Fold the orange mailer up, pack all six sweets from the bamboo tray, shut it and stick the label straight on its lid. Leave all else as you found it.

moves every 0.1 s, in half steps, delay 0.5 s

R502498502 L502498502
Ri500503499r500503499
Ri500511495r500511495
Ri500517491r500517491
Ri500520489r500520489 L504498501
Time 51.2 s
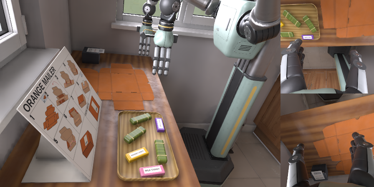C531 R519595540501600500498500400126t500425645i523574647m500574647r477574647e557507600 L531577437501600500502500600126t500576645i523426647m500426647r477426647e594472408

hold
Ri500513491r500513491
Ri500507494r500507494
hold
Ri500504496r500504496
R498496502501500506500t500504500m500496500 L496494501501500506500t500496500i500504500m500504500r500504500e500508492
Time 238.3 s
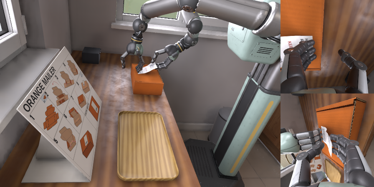C531 R538601503426567492566574508018t500483645i523515646m500519646r477516646e561504555 L501610498489599498401489488062t500540645i523459647m500460647r477462647e551510444

Lm500502499
hold
Rr500501501
R502500498 L500508498i500504501m500499500r500501500
hold
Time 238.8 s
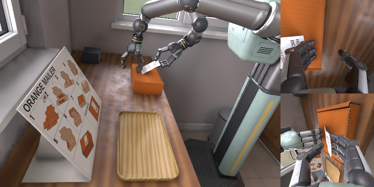C531 R540599503426567492567574508016t500483645i523515646m500516646r477516646e561499551 L501610498489599498401489488061t500540645i523461647m500462647r477462647e551510444

R502500498
hold
Li500504500
L496496499i500504501
L492476501i500505501
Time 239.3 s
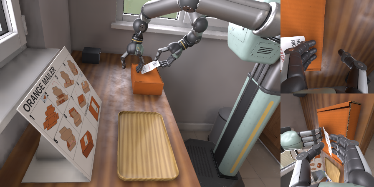C531 R540599503426567492567574508015t500483645i523515646m500516647r477517647e561500551 L502610498489599498401489488060t500540645i523461646m500463646r477462646e551510444

R502504498 L485460509i500501500
R500512498e498506502 L481460518i500498499
R496520501e498508502 L476468523
R492524499e498514511 L470474524i500497500
R489524498 L477480518
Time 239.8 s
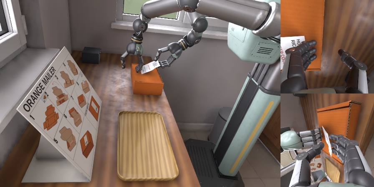C531 R539599503426567492567574508015t500483645i523515646m500516647r477517647e561500551 L500608498489599498401488488060t500540645i523464647m500462646r477462647e551509444

R490524500 L492490510
R489518498r500499499 L500496500
R487512496
R489508496
R493504497
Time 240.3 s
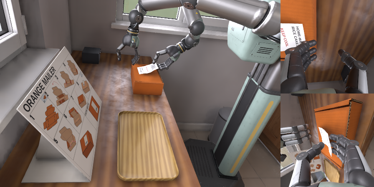C531 R536606503426567492567574508015t500483645i523515646m500516647r477517647e560503551 L493600504488599499401488488060t500540645i523462647m500462646r477462647e554508454

R498502498
Rr500501500
Rr500501501
R504498497
hold
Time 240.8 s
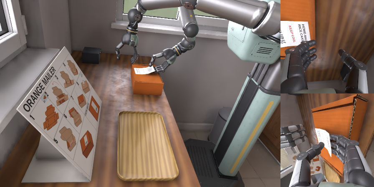C531 R533609503426567492567574508015t500483645i523515646m500516647r477516646e560505555 L493600504488599499401488488060t500540645i523462647m500462646r477462647e555508455

hold
hold
R504498497500504500500 L517510483
R504498497500508500500 L533522470
L535528467
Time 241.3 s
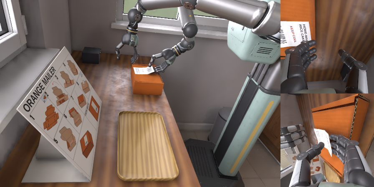C531 R533609503426567492567574508015t500483645i523515646m500516647r477517647e560505555 L493600504488599499401488488060t500540645i523462647m500462646r477462647e555508455

L532532474
L524532486
L512528498
L506522501
L504516499r500499500
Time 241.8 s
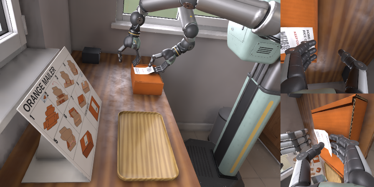C531 R533609503426567494567574505015t500483645i523515646m500516647r477517647e560506553 L498604499487599499401487489060t500540645i523462647m500462646r477462647e552507446

L502516498
L502514498m500499501
L504500499
Rr500500499 L510488500i500498501m500498501r500497501e501486496
L525484502i500497501e500480490
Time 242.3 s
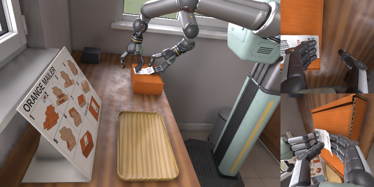C531 R533609503426567494567574505015t500483645i523515646m500516647r477516647e560506553 L501610498488599499401488488059t500540645i523463646m500463646r477463646e551510443

L535490502i500499500m500499500r500499500
L531504501r500501500
L516516501
Rr500500501 L504520499
L500518498
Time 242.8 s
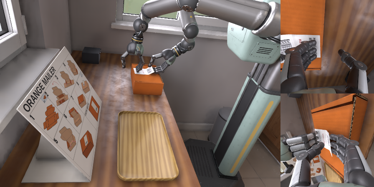C531 R533609503426567494567574505015t500483645i523515646m500516647r477516646e560506553 L503609498488599499401488489060t500540645i523462647m500462647r477461647e551508442

L500520498
Li500500501
Rr500501500
Li500499501
hold
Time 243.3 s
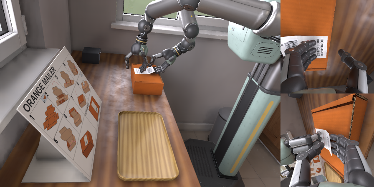C531 R533609503426567495567574506015t500483645i523515646m500516647r477516647e560506553 L507610499488599499401488489060t500540645i523462646m500462646r477462646e550508441

Lm500499501
R498498500 Li500499502
Lr500499501
hold
hold
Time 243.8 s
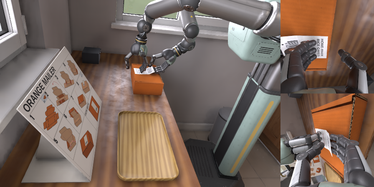C531 R533609503426567494567574506015t500483645i523515646m500516647r477517647e560506553 L507610499490599499401490489060t500540645i523462646m500462646r477462646e550509441

Li500498502m500499501
R502500502
R504500501 Lm500498501
R504500501r500499500
R506500501r500499500
hold
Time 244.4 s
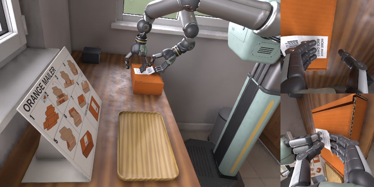C531 R533609503426567494567574505015t500483645i523515646m500516647r477517646e560506553 L507610499490599499401490488060t500540645i523463646m500462646r477462646e550509442

R504500499r500499500
R504498499
R506498499 Li500497501m500498501
hold
R504500499
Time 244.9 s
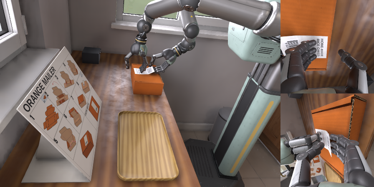C531 R534609503426567494567574505015t500483645i523515646m500516647r477517647e560507553 L507610499490599499401490488060t500540645i523462647m500462647r477462647e550509442

R506500499
R506500499
R506500499
Lr500499500
Li500497502
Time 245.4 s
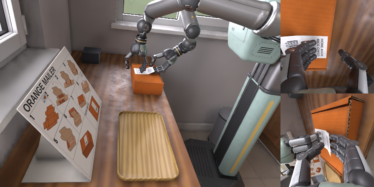C531 R535609503426567494567574505015t500483645i523515646m500516647r477516647e559507552 L507610499490599499401490488060t500540645i523462646m500462647r477462647e550509442

hold
hold
R508498501 L502518498
R518496501 L502514498
R523492506502500498500e500486480 L507500493
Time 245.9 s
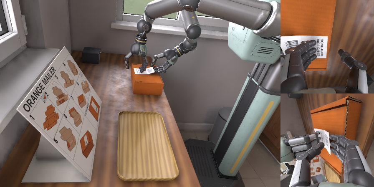C531 R536609503426567494567574506015t500483645i523515646m500516647r477516647e559507551 L507610499490599499401490488060t500540645i523462646m500462647r477462647e550509442

R525488514501500496500e505470495 L512488488
R523476528502498489500 L524486486r500501500
R522468545503496481500 L533492490i500500499m500501499
R520466555502496477500e551464647 L528508499i500502498
R515468562502498477500e560480642 L517518503
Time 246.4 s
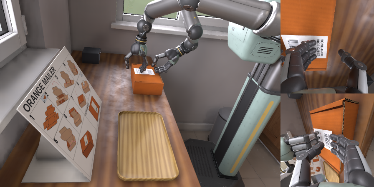C531 R539608504427568495568573506015t500483645i523515646m500516647r477516647e559506548 L507610498490599498401489488061t500540645i523462647m500461647r477461647e550508441

R508476566504500477500 L506516501
R500480569508502476500e564498608 L502510500
R497484572510504478500e559510591 L502498512r500499500
R495486576510504478500 L506488523i500499501
R496486580510506478500 L519486525
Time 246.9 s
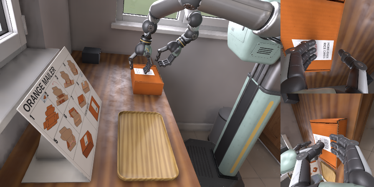C531 R543601517438579495578562509015t500483645i523515646m500516647r477516647e569496574 L513610496488599499401488488060t500540645i523462646m500462646r477462647e550507436

R499486571509506480500 L529492515
R501490540506502487500 L525506506
R502496510 L512518500
L504518497
L501510496
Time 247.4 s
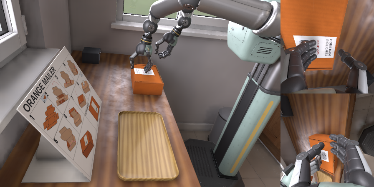C531 R543597538456590503590543511015t500483645i523515646m500516647r477516647e585495598 L515609501488599499401488489060t500540645i523462647m500462646r477462646e550506439

L506498489
L511488482
L522486488
L530490495
R504496497 L524506500
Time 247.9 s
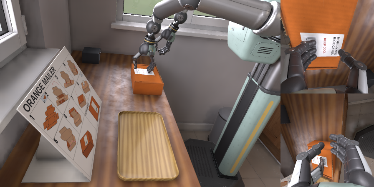C531 R543596543462592506592537511015t500483645i523515646m500516647r477516647e589495601 L518610502488599499401488489060t500540645i523462646m500463646r477462646e550507440

L514520501
L508518501
L502510498e501502508
hold
L500510498
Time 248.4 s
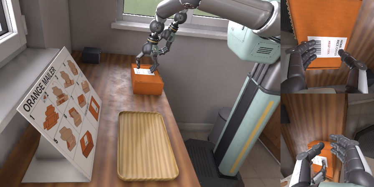C531 R543596543462592506592538511015t500483645i523515646m500516647r477516647e589495601 L523609500487599499401487489060t500540645i523462647m500462646r477462646e550506436

hold
Li500498501r500499501
L500506498m500498501
L502484498
L503460493i500498501
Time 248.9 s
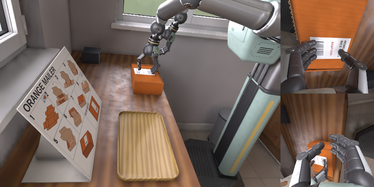C531 R543596543462592506592538511015t500483645i523515646m500516647r477516647e589495601 L524611500489599498401489489059t500540645i523463646m500463646r477462646e550506437

L510444476
L520444452i500501500m500501500
L531460423
L536478404500500498500
L537486398e507484405
L538488398499500496500e515482402
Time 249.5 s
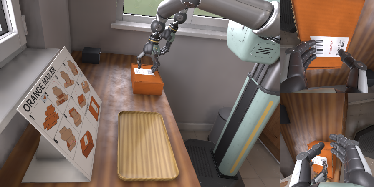C531 R542596543462592506592537511015t500483645i523515646m500516647r477516647e589495601 L524605499488599499401488489061t500540645i523461647m500461647r477461647e550502434

L539488400e520490405
L539488400499500496500e527490400
L538488398
L536490406
L524494441500500498500
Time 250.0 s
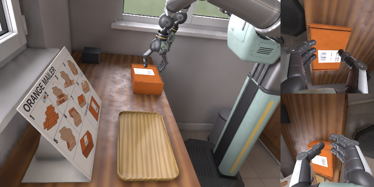C531 R542596543462592506592537511015t500483645i523515646m500516647r477516647e589495601 L532597477488599499401488489061t500540645i523462647m500462647r477461647e553495408

hold
hold
hold
hold
hold
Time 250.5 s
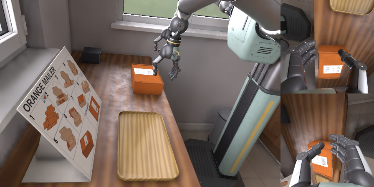C531 R543596543462592506592538511015t500483645i523515646m500516647r477516647e589495601 L543594450490600500401490489061t500540645i523462647m500462647r477461647e561494384

L502498498
hold
L500498500
hold
hold
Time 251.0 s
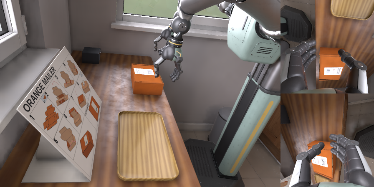C531 R543596543462592506592537511015t500483645i523515646m500516647r477516647e589495601 L542595450491600499401491489061t500540645i523462647m500462647r477461647e561494384

hold
hold
hold
hold
hold
